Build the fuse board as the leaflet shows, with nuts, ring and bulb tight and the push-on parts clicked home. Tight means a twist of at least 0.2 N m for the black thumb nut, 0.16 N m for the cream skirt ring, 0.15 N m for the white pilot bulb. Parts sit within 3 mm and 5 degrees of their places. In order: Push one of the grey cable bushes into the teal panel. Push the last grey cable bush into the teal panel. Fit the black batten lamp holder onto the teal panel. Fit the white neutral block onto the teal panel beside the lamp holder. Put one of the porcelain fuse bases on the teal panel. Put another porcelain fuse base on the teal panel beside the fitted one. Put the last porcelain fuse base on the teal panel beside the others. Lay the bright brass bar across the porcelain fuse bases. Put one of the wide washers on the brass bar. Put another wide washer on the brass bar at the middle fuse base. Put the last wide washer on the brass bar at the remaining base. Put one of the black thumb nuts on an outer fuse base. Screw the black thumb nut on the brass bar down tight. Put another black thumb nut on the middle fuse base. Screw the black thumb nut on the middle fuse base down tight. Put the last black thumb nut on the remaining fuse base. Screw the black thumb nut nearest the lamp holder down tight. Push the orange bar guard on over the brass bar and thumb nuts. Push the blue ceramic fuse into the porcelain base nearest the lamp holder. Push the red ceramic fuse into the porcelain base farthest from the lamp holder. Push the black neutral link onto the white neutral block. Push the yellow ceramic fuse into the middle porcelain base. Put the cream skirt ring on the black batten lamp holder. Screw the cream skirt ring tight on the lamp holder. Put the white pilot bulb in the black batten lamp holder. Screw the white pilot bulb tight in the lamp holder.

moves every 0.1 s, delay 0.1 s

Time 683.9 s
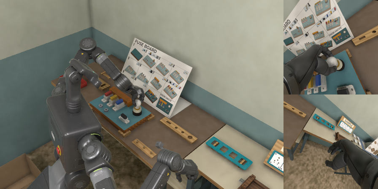C538 R549777458500600500588500547028t515525625i524568625m507568625r490541566l479539559e484752386 L498788599500600500436500423035t518476624i524427626m505425625r490460562l479460556e429718635

Lr500499497l500500498
L500502501500502500500
L500502501500509500500t497472491r500499497l500499498
L499502501500517500500e483503506
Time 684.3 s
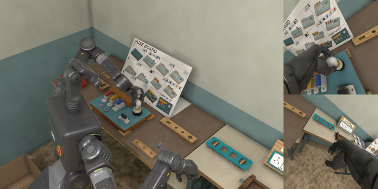C538 R550777458500600500588500547028t515525625i524568625m507568625r490541566l479539559e484752386 L498788599500600500435500424035t518476624i524428625m506425625r490459559l479460553e428718635

L499502501499520500500
L500502501499518500500i498514497r499499499l500499499
L500502501500511500500
hold
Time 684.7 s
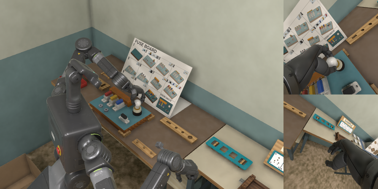C538 R549777458500600500588500547028t515525625i524568625m507568625r490541566l479539559e484752386 L498788599500600500419500442034t517476624i524428625m506425625r490458557l478459551e421720638

L500502501
hold
hold
L500502501500505500500
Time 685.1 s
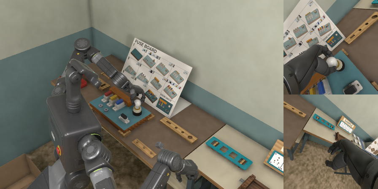C538 R549777458500600500588500547028t515525625i524568625m507568625r490541566l479539559e484752386 L498788599500600500417500445034t517476624i524428625m506425625r490458556l478458551e420721638

L500502501500512500500
L500502501499516500500
L500502502499517500500t497472490r500499499
L500502501500513500500
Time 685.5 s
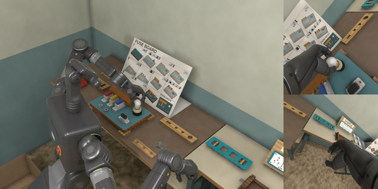C538 R549777458500600500588500547028t515525625i524568625m507568625r490541566l479539559e484752386 L498788599500600500409500459034t517476624i524429625m506425625r490458556l478458551e417722639

Le495499501
L501502501
hold
hold
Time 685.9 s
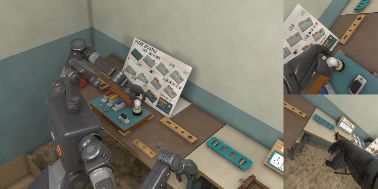C538 R549777458500600500588500547028t515525625i524568625m507568625r490541566l479539559e484752386 L498788599500600500406500467034t516476624i524429625m506426625r490457556l478458551e414722640

L500502501500506500500
L501502501500511500500
L501502502499514500500
L501502502499513500500
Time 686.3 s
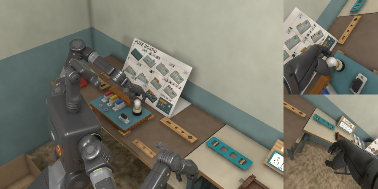C538 R549777458500600500588500547028t515525625i524568625m507568625r490541566l479539559e484752386 L498788599500600500403500476034t516476624i524429625m506426625r490457556l478458551e412723640

L501502502500509500500
L501502501
hold
hold
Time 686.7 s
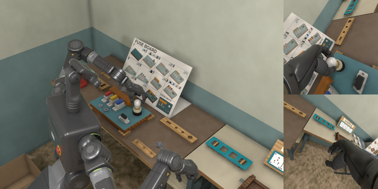C538 R549777458500600500588500547028t515525625i524568625m507568625r490541566l479539559e484752386 L498788599500600500401500486034t516476624i524429625m506426625r490457556l478458551e410724641

L501500501500501500500t498486497i499506499m500507499
L501498501499502500500t501500500i500500501m500501500
L501498501499501500500t500501500i500499500m500499500
L500498501500499500500t500501500i500498500m500498500
L500499501t499501500i500498500m500497500
